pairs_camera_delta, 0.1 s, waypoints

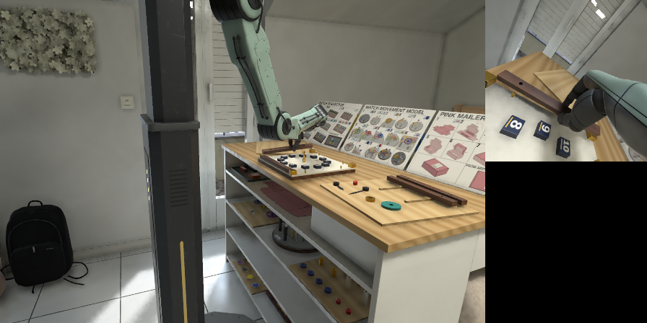R 255 -77 1489, -9 84 54, -27 -54 80, 6, tips 20 38 148, 21 73 150, 8 54 76, -13 52 68. Base. Camera 371, 0 -97 -25

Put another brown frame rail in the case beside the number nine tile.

position x=+0 y=-6 z=+0 rotation rx=-7.3 ry=-1.5 rz=-3.1 grip=-6 thumb thumb_x=+2 thumb_y=+17 thumb_z=-5 index index_x=+3 index_y=-17 index_z=-6 middle middle_x=+0 middle_y=-1 middle_z=+0 ring ring_x=+0 ring_y=+0 ring_z=+0 | base forward=+0 left=+0 turn_left=+0.0
